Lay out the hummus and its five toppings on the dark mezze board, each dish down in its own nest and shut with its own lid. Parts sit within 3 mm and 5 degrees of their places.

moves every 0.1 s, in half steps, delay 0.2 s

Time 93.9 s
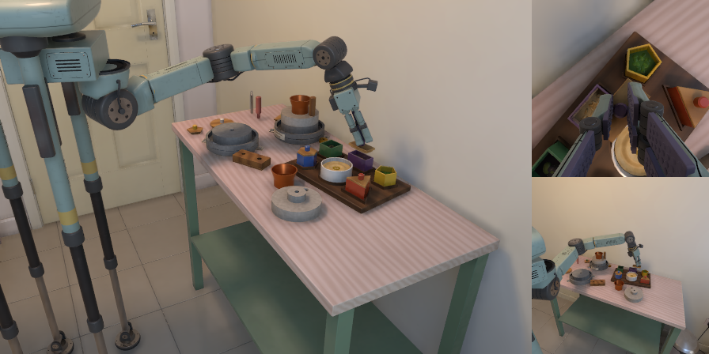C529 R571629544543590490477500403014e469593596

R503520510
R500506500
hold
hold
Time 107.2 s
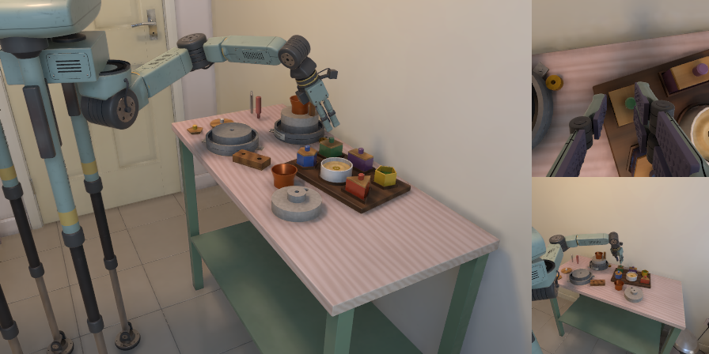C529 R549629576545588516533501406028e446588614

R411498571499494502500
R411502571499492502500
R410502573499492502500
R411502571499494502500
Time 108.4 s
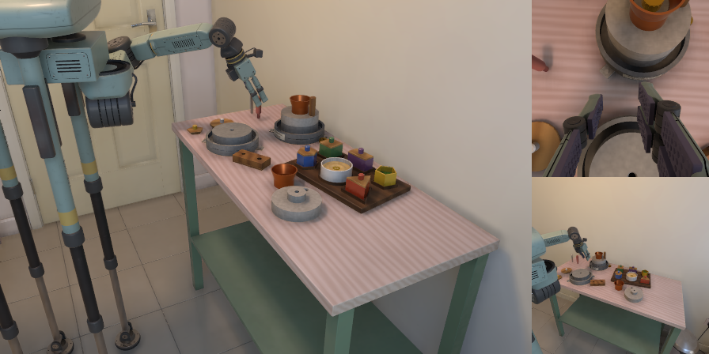C529 R493626619541589521546500411036e383595626

R412520569499492502500
R417536565499492502500
R431556557499494502500
R450572541499496502500
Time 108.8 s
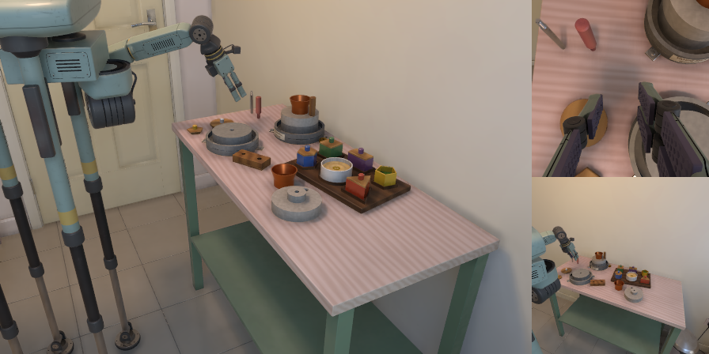C529 R475628634539589522550500413036e365601621

R469572525499496502500
R485556511
R495532502
hold
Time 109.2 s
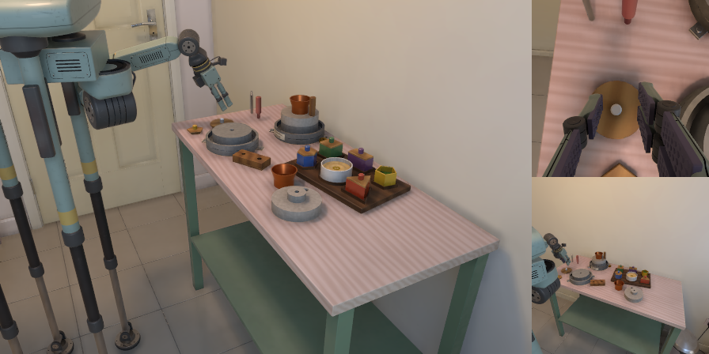C529 R463642643538590523553499415036e354611615

R500502500
hold
hold
R500508500
R500516500
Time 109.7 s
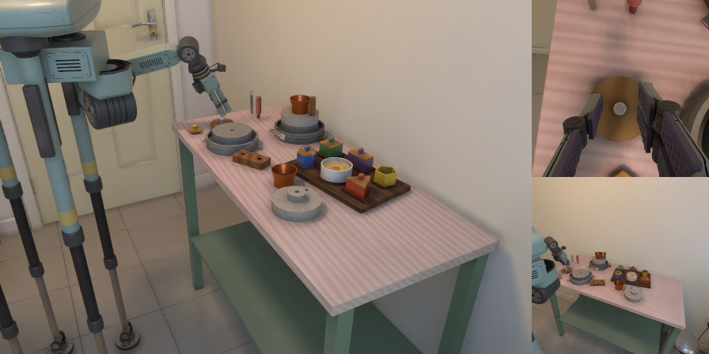C529 R463646644537590523553500415036e353613615

R502526501
R502532501500500500492
R500528500
R500520500
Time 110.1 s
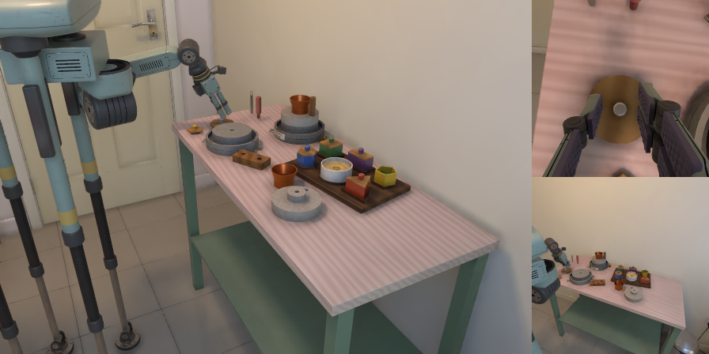C529 R463649644537590523553500415036e353614614

R500510500
hold
hold
R500500500500500500481
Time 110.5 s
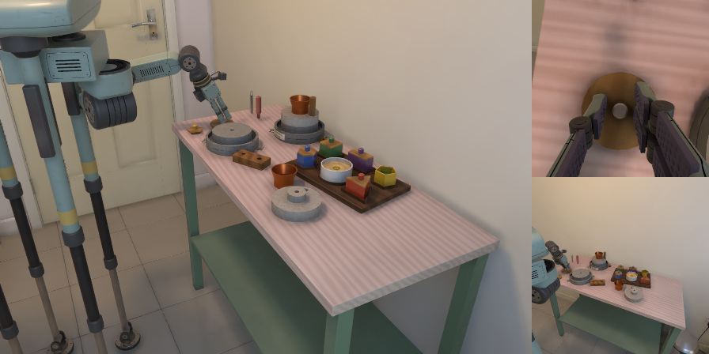C529 R463653644537590523553500415028e353617614

hold
hold
hold
hold
hold
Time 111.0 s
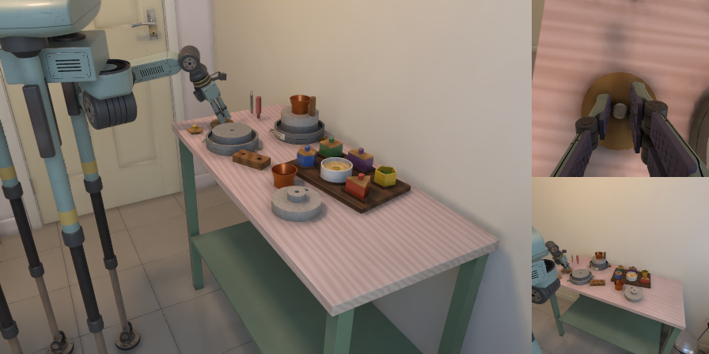C529 R463653644537590523553500415016e353617614

hold
hold
hold
hold
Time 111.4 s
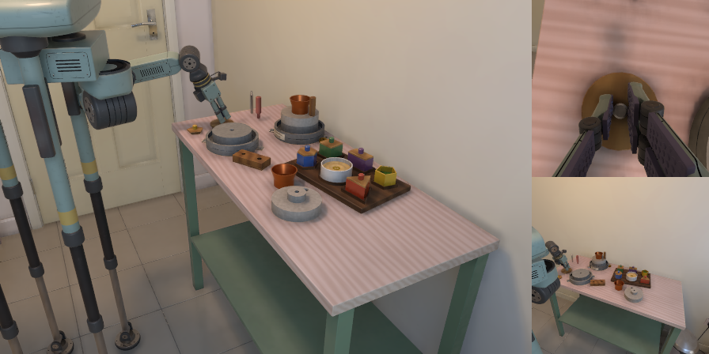C529 R463653644537590523553500415015e353617614

R500486500
R501468498
R505438493
R512418485500502500500
R527408469500504500500
R542416452500506500500
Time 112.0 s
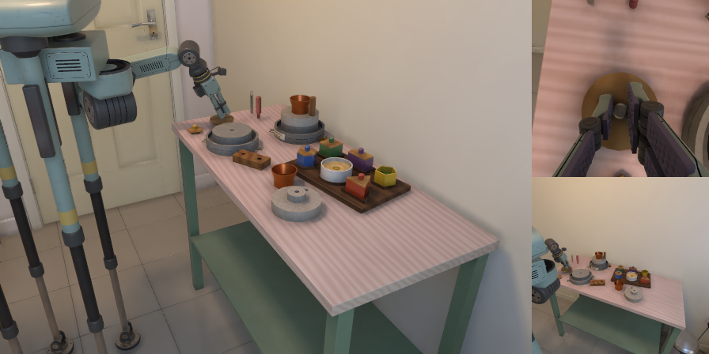C529 R463647643537590523553500415015e354613615

R557438434500506500500
R567458421500506500500
R571480414500506500500
R573492415500506500500
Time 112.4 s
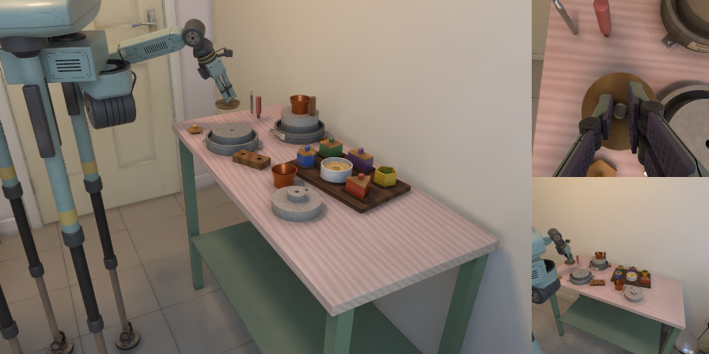C529 R471630634538590522551500414015e362602619

R576498413500506500500
R573500415500506500500
R574500413498506499500
R573500415498506499500
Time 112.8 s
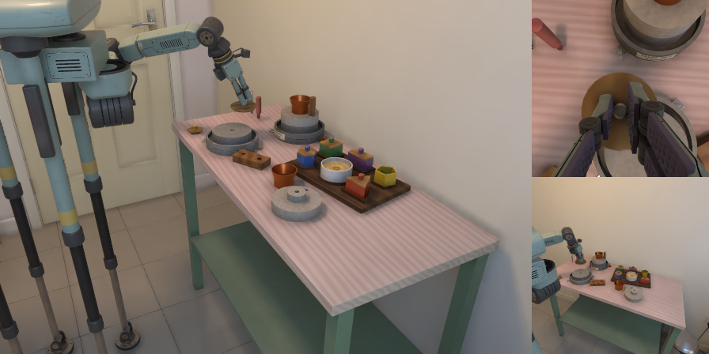C529 R487627616538590521547501412015e378594625

R574500413499506497500
R575500411501508498500
R574500413e609484490
R574500413500506500500
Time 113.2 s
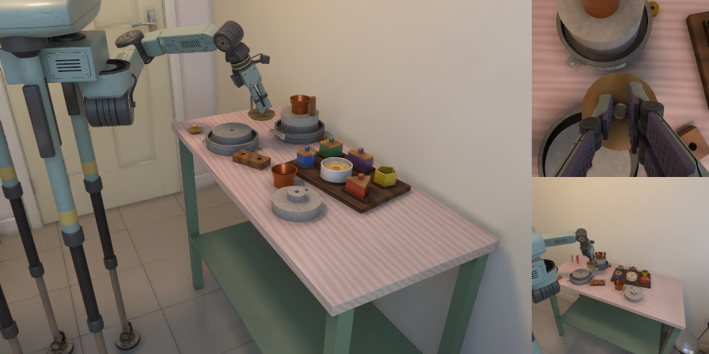C529 R502627598539590519544500410015e399589627

R574500413498506499500
R573498416500506500500
R574500413501506498500
R575500411501508498500
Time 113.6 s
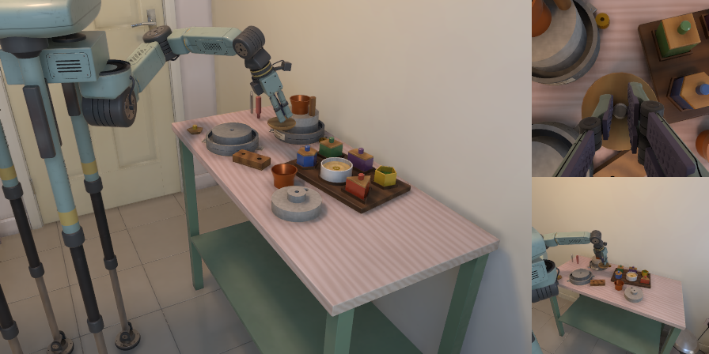C529 R518627580540590517540500408015e422585623

R574500413499508497500
R573500415498506499500
R573506415500506500500
R573510415501506498500
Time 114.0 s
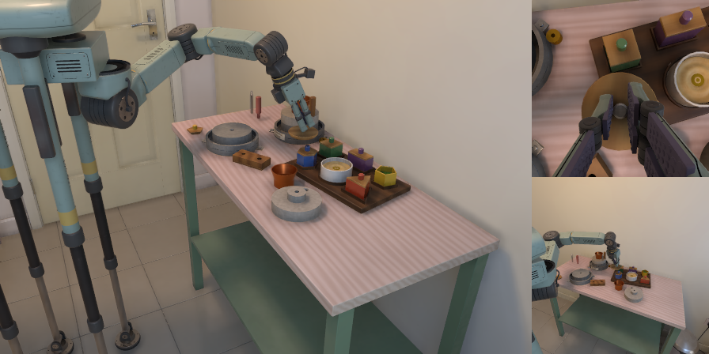C529 R533627561541590516535500406015e443582614

R569522419
R557532434499504497500
R538536457
R519532479
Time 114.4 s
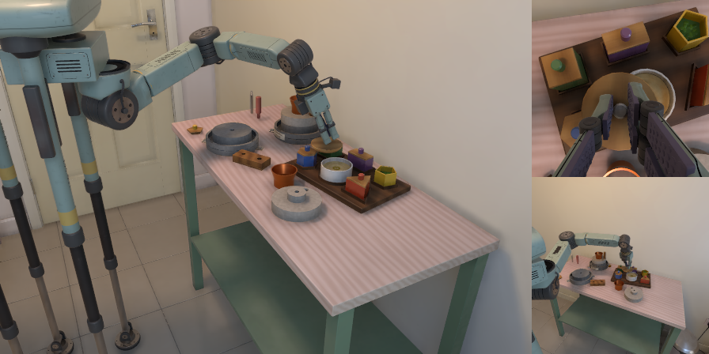C529 R548629544541590515532501405015e461582600

R503518497
R500506500500500500500
R499500502
hold
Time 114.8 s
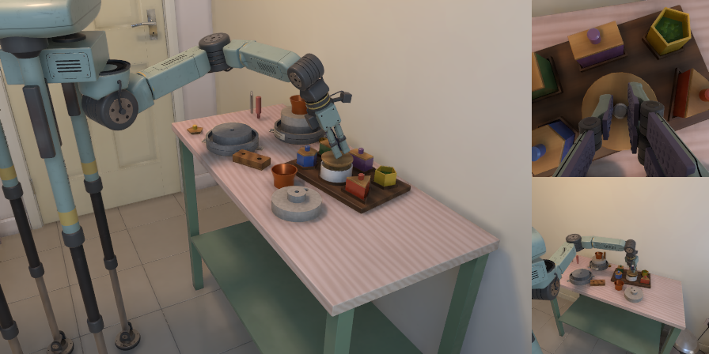C529 R553636537542590513531500405015e467585596

R499500502
R499506502
R501514503500502500500
R501520503
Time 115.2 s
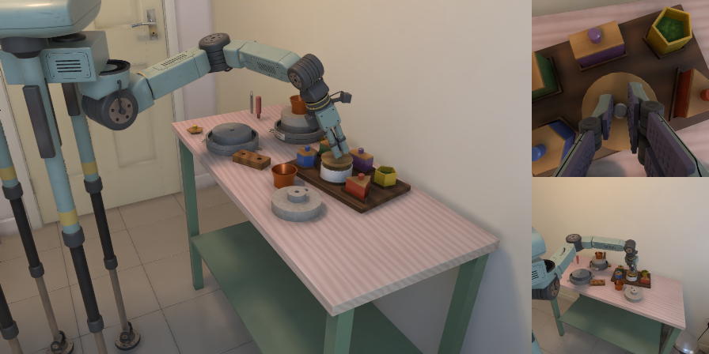C529 R553636538542590514531500405015e467585596

R500518500
R500516500
R500512500
hold
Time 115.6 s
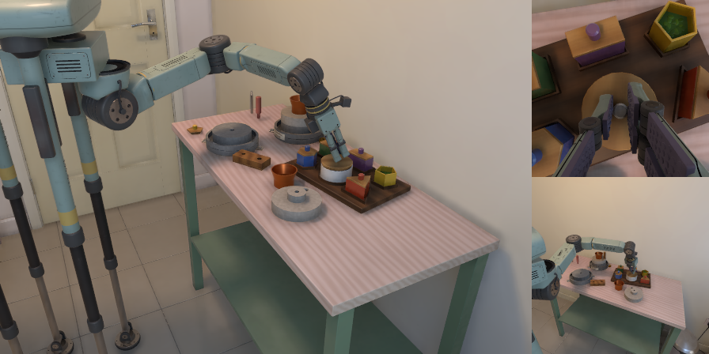C529 R554639538542590513530500405015e467586596

R500502500
hold
R500500500
hold
hold
R500500500500500500513
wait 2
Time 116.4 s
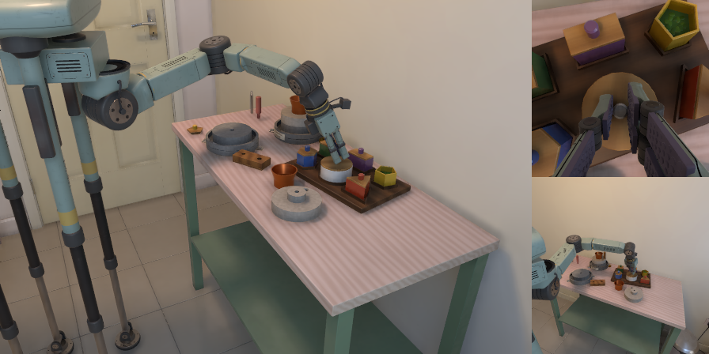C529 R553640538542590513530500405015e467587596

hold
hold
hold
R500494500
R500482500
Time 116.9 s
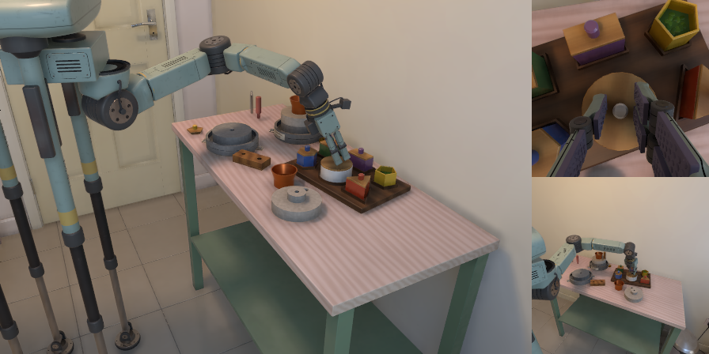C529 R553640538542590513530500405028e467587596

R493462506
R481442516500498500500
R478446517e484488513
R488470508e496518511
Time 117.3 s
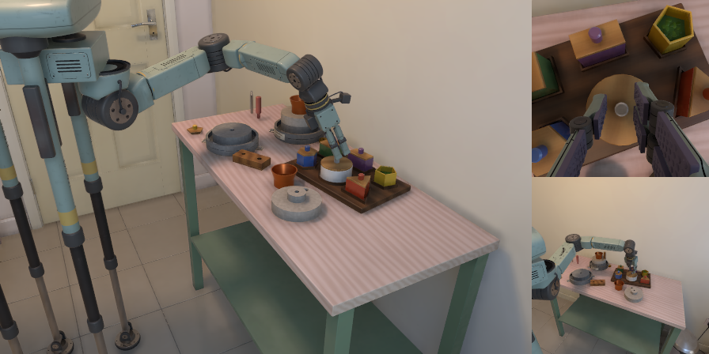C529 R553636538542590513530500405028e466585597

Re509540504
R496502505499498502508e507538505
R466494528500492500500e478506524
R432486553500484500500
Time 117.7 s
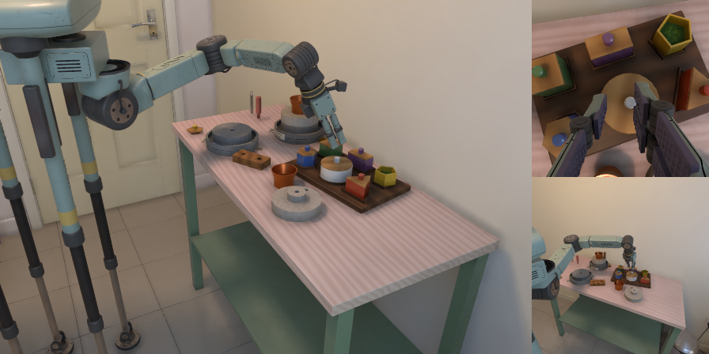C529 R550629540542590513531500405028e465587599

R417486567500476500500
R414494568500472500500
R416500569499470502500
R413500570499470502500
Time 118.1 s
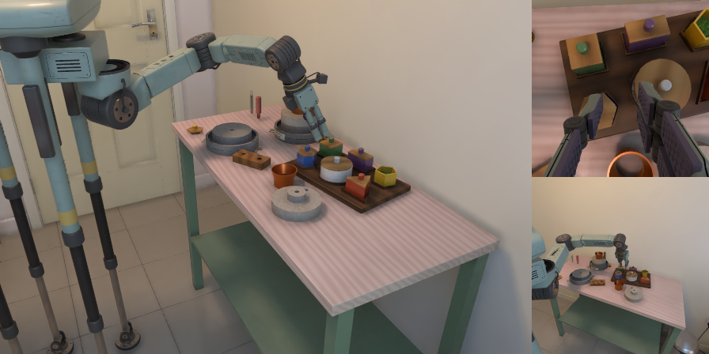C529 R537627551540590519543499410036e456587607

R411500571501468503500
R413500570501468503500
R413500570499468502500e413478531
R413500570499470502500e403462525
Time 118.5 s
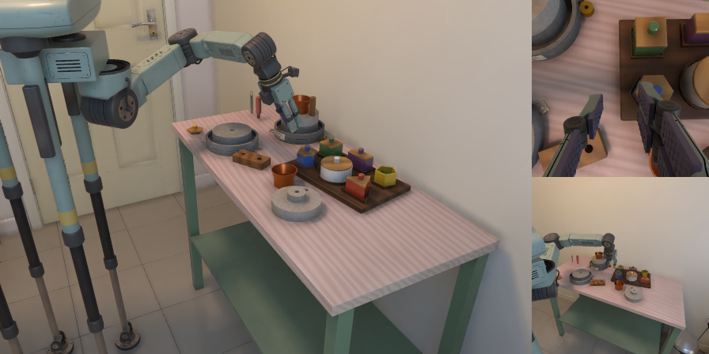C529 R519627566535590527561499421036e441586616

R412500569501470503500e404472521
R412500569501468503500
R413502570499468502500
R411502571499468502500e406514516
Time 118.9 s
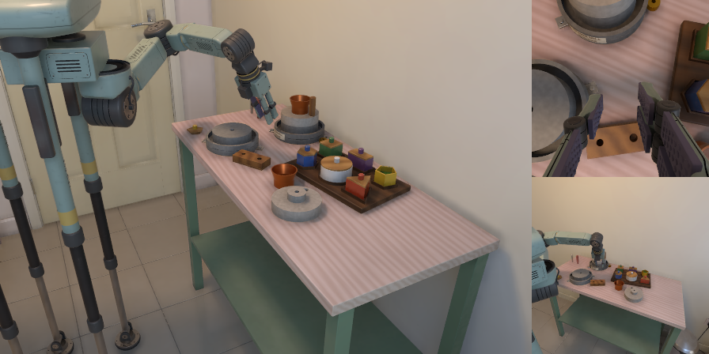C529 R501627580529590534577500436036e421581622

R414500568499470502500e411528513
R413500570502470501500e407526507
R413500570502468501500e404518500
R414500568499468502500e405512491
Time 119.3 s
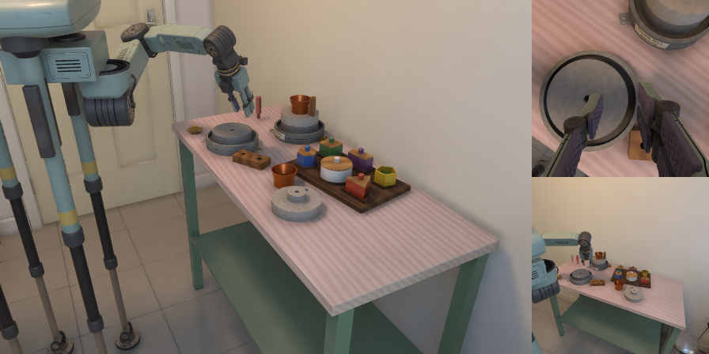C529 R482627594520590539589499454036e402584625

R412502569499468502500e398516487
R413502570501470503500e404518483
R413506570502470501500
R417512567500470500500
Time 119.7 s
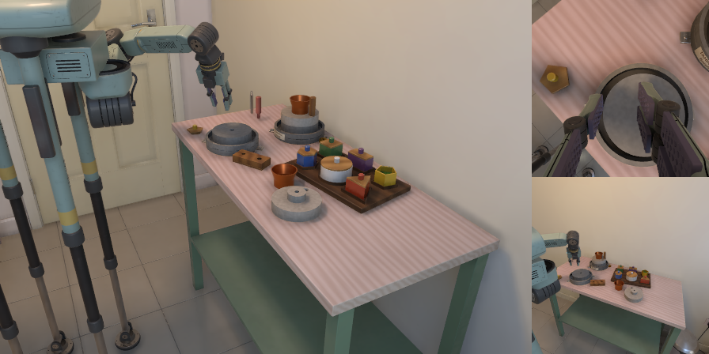C529 R464627609511590542597499475036e381588624

R417528565499470502500
R427546558501472503500
R445564543502480501500
R461574530502486501500
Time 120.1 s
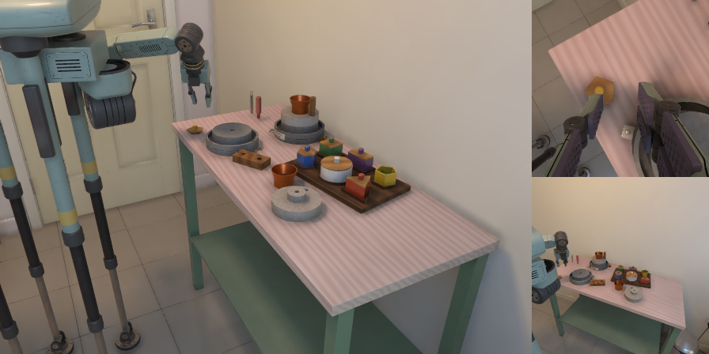C529 R447631623502590543600500496036e362593618

R479562516500492500500
R493540506
R500520500
hold
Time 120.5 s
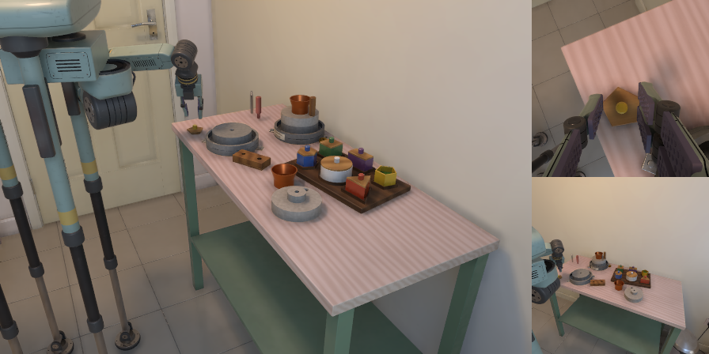C529 R440644628498590544600500506036e352601614

hold
hold
R502506501e500496500
R502516501e503490499
R502526501e503494499
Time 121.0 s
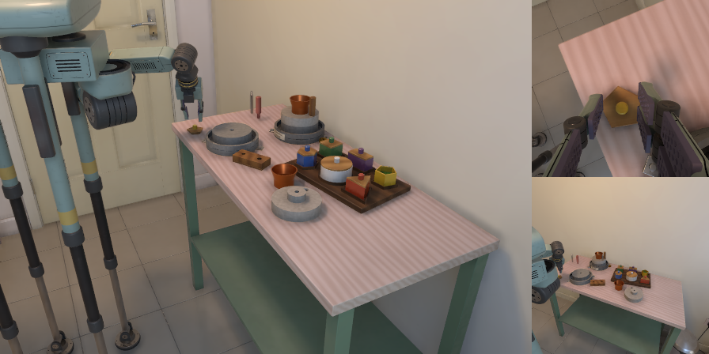C529 R440646628498590544600500506036e352602614

R504530501500500500492
R502528501
R500520500
hold
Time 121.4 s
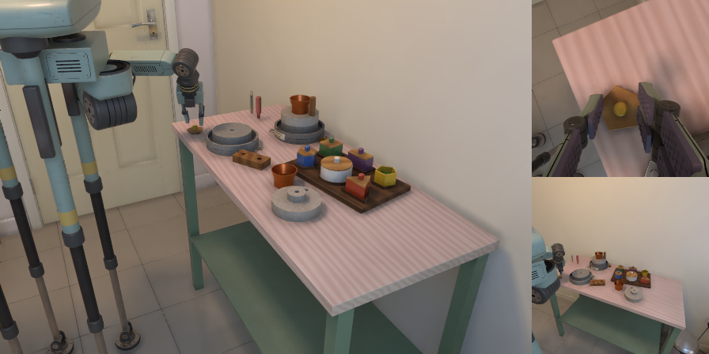C529 R440650628497590544600500506035e352602614

hold
hold
R500500500500500500482
hold
hold
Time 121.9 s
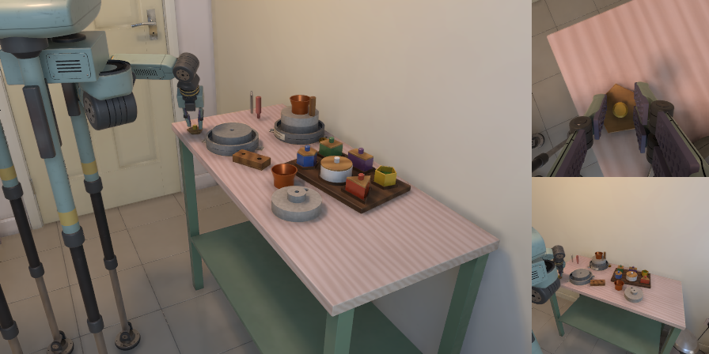C529 R440653628498590544600500506028e352603614

hold
hold
hold
hold
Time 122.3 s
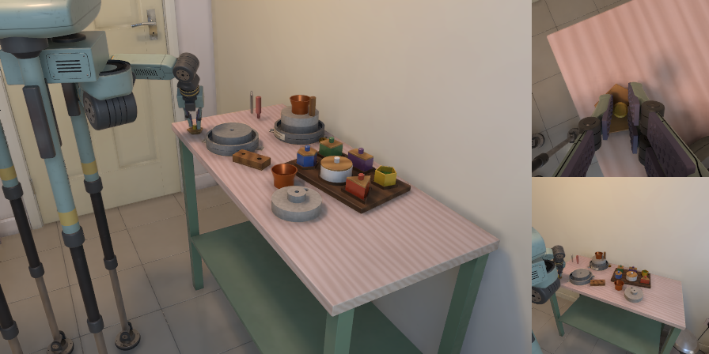C529 R440653628498590544600500506015e352603614

R500500500500500500490
hold
hold
hold
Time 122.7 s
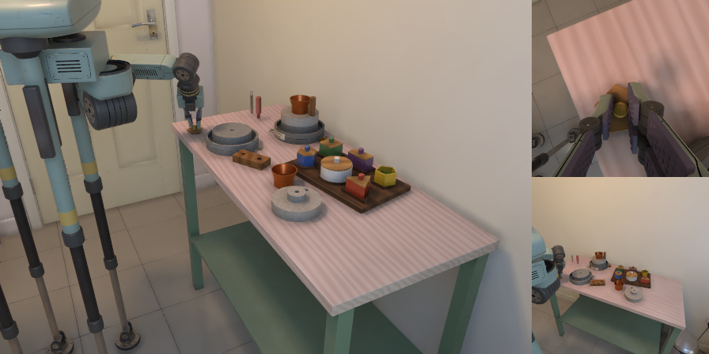C529 R440653628498590544600500506015e352603614

hold
R500486500
R503468499
R506440496500502500500e504430495
